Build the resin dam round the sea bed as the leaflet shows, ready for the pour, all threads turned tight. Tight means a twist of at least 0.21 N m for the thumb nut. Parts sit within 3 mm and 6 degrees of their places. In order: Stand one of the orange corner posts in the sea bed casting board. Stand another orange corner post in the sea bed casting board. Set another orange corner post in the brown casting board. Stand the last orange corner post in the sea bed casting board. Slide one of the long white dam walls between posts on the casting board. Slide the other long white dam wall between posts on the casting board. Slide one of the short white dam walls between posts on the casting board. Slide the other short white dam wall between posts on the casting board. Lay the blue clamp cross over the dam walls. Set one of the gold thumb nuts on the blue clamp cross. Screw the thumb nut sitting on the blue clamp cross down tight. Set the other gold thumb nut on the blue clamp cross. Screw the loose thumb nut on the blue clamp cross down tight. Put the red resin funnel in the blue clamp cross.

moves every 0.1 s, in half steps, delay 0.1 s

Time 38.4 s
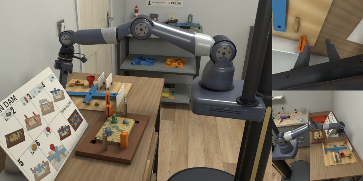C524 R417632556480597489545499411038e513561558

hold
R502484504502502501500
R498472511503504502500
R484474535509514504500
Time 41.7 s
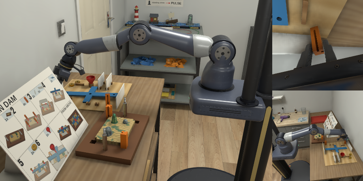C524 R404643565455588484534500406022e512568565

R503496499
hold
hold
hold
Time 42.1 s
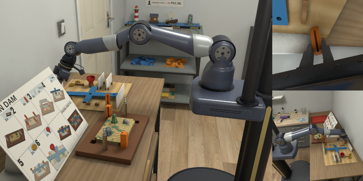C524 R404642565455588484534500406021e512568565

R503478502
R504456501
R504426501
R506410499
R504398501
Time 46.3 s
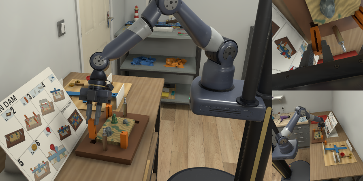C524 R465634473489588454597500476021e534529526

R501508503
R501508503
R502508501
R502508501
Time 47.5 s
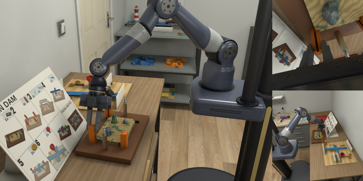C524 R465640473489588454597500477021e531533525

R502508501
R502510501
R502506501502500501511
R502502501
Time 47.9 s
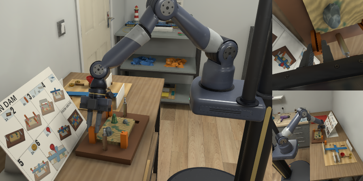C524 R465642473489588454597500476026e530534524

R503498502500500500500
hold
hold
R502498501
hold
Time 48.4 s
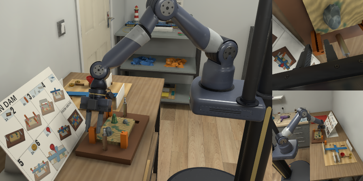C524 R465642473489588454597500476032e530534524

hold
R502478501
R502456504
R503430509502498501500
R505420525504496501500
R510440569513490502500
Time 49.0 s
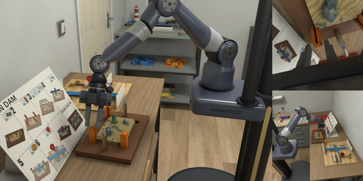C524 R465632474489589455597501477032e535526527

R514474614522484503503
R515494637527482503500
R518500641528480501503
R518502644527480499500
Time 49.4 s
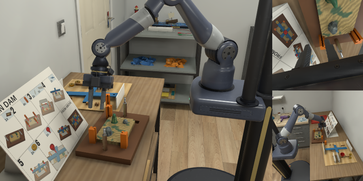C524 R467626498491595469599506489038e539519537

R516502642528480497500
R516500640529480495500
R518502641528482494500
R516508628523484494500
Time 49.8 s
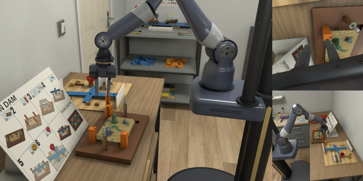C524 R470626525495599485600505503038e540517544

R514514610520486494503
R509524566514492497500
R506530528506496499500
R503522507
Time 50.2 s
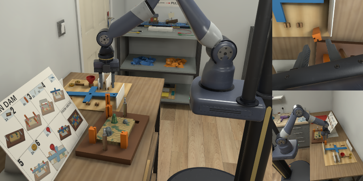C524 R472630548500600499599500513041e538518551

hold
hold
hold
hold
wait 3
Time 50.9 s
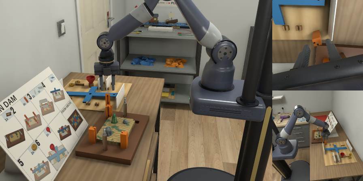C524 R472633548500600500599500513041e537519551

hold
R503500499
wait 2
R502498501
R502500501500500500496
R500512500
R498526499502500501500
R500538500
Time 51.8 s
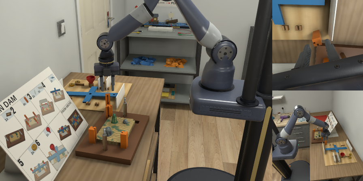C524 R472635548500600500599500513037e535521551

R502542501
R502536501
R502526501
R503514502
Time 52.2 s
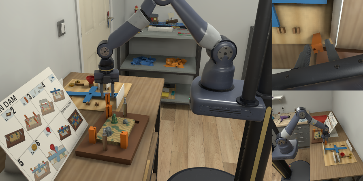C524 R472643548500600500599500513037e532525550

R503504502
R502498501
R502498501500500500464
hold
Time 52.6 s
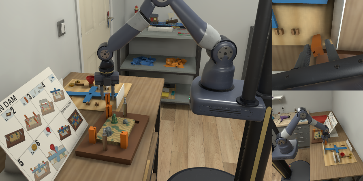C524 R472644548500600500599500513037e531525550

hold
hold
hold
hold
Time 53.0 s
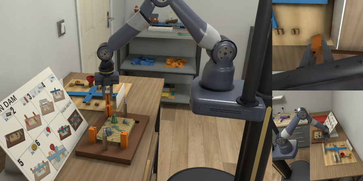C524 R472644548500600500599500513021e531525550

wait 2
R503478499
R503456499
R502428501
R502410501
R505398496500502500500
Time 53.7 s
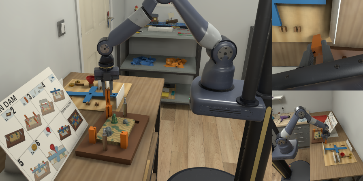C524 R472633548499600500599500513021e538518551

R516402487500504500500
R541422460500512500500
R564446432500520500500
R583470411500524500500
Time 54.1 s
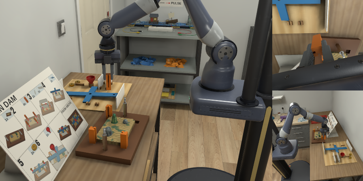C524 R477615542499600501600501507021e551508547

R591490405499526497500
R593502403499528497500
R588510407498528499500
R575534422498522499500
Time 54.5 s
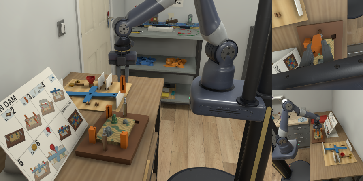C524 R496613521500600501599500487021e562502540

R556562444498516499500
R529582471498510499500
R511584490
R503568499
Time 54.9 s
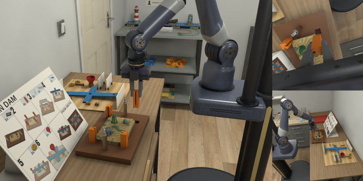C524 R506627510500600500597500477021e557507533

R501544503
R501520503
hold
hold
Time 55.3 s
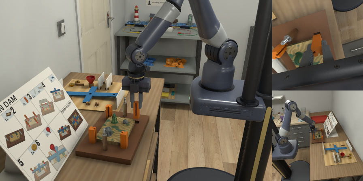C524 R506635510500600500597500477021e553509532

R502498501
R502504501
R502508501
R502508501501502503500
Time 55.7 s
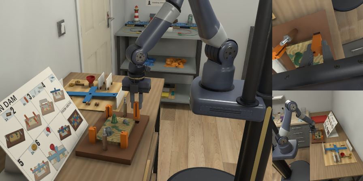C524 R506636510500600500597500477021e553510531

R502508501
R502508501500500500500
R502510501
R501508503
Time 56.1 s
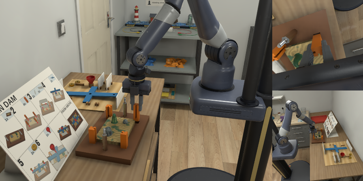C524 R506639510500600500597501476021e551511531

R502508501
R502508501
R502508501
R502508504
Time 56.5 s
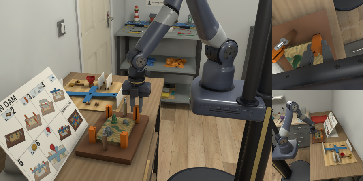C524 R506641510499600500597501476021e550512530

R501510503
R502510501
R502508501
R502508501
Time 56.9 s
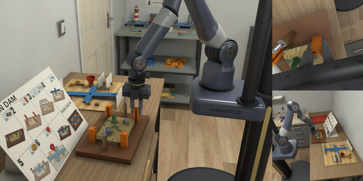C524 R506643510499600500597501476021e549513529

R502508501500500500511
hold
hold
hold
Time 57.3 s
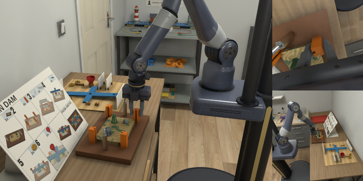C524 R506644510500600500597501476032e548514529

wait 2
R501480503
R502454504
R500426512
R495412526
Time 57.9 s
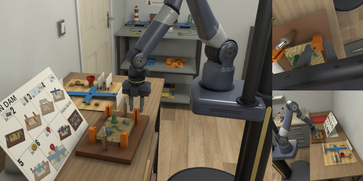C524 R506635511499600500597501476032e554509532

R485422562500498500500
R477444597500496500503
R470472619498496499500
R466490631500496500500
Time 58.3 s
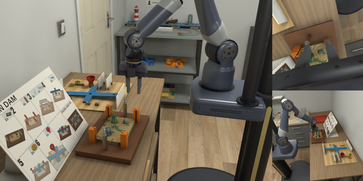C524 R501622529500600499598500478035e559503543

R466500636500496500500
R466500636501494498504
R465502637503494499500
R466504631502496501500
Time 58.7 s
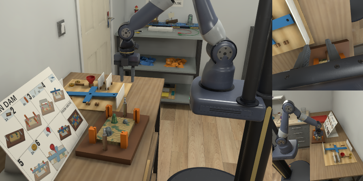C524 R493622558500600500598500482039e555505556

R471520617502496501500
R476536599
R486544558
R496540521
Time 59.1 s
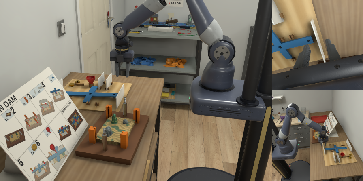C524 R488629579500600500599500483039e547511565

R501524503
hold
R501498498500500500500
R501498498
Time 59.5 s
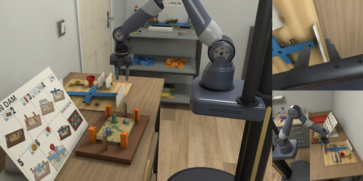C524 R488632579500600500599500483039e546513566

R502500501500500500492
R502510501
R503522499500498500482
R503536499
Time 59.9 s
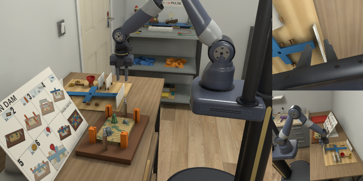C524 R488634579500600500599500484023e544514566

R502544501
R502544501
R502540501
R503530499
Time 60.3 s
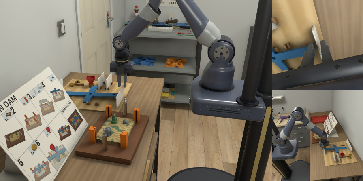C524 R488644579500600500599500484018e539519567

R502522501
R503512499
hold
hold
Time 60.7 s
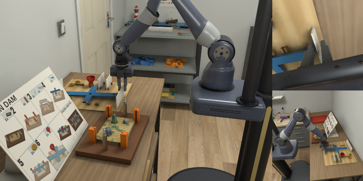C524 R488647579500600500599500484018e537520568

R502498501501500503482
hold
R502498501500500500500
hold
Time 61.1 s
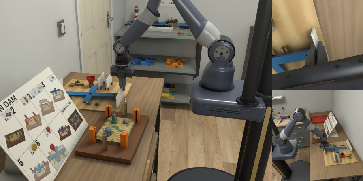C524 R488647579499600500599501484003e537520568

hold
hold
R503480499
R503460499
R501434498
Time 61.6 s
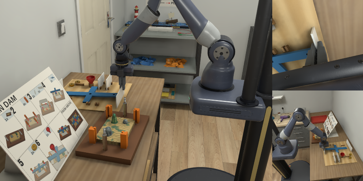C524 R488643579500600500599501484003e540518567

R502416494
R507406478
R510406459500502500500
R515424433
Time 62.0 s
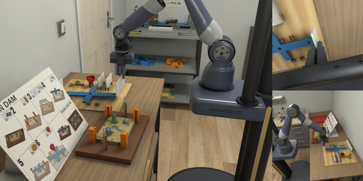C524 R488624574499600501599501484003e551508562

R519446409498502499500
R522468390498504499500
R526486381
R526496376500504500500
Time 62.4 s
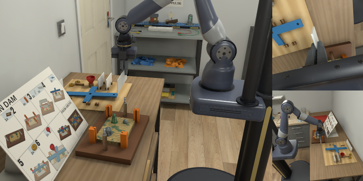C524 R493616552500600501598501482003e559503552

R526500373
R525500375498504499500
R526500376
R526500376498504499500
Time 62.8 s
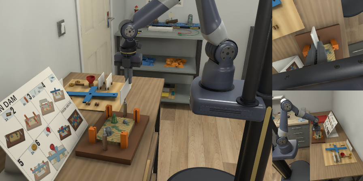C524 R499616524500600501598500479003e561503542

R524504379
R520522396498502499500
R516540422497502501500
R509542458
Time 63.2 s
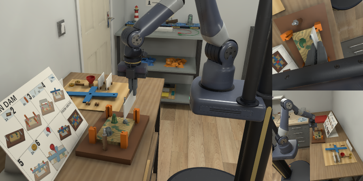C524 R504620501500600501597500477003e560506531

R502534487
R500520500
hold
hold
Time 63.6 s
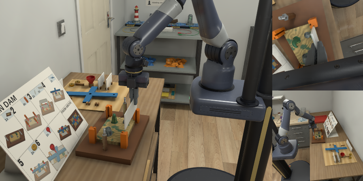C524 R504625499500600500597500477003e557508529

hold
R502500501
R502504501499502502500
R501506503
R501508503
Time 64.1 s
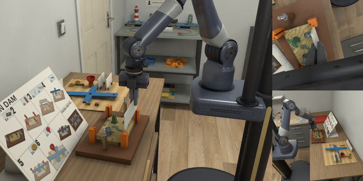C524 R504626499499600500597501476003e557508529

R501508503
R502508501
R503506502
R503508502
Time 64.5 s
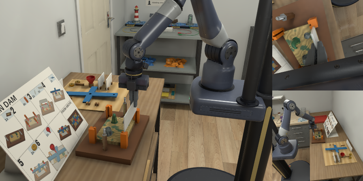C524 R504628499499600500597500476003e556509528

hold
hold
hold
R501512503
R501528503
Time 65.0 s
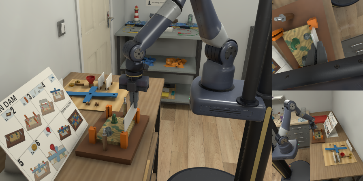C524 R504629499499600500597501476003e555509528

R502538501
R502540501
R502540501
R501534503
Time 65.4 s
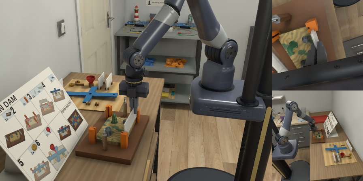C524 R504638499500600500597500476003e550514525

R501524503
R502514501502500501510
R502506501502500501509
hold
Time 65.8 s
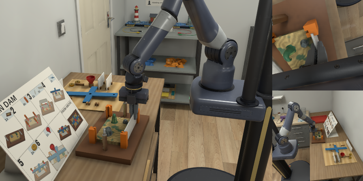C524 R504643499499600500597501476012e548516524

hold
hold
hold
R502478501
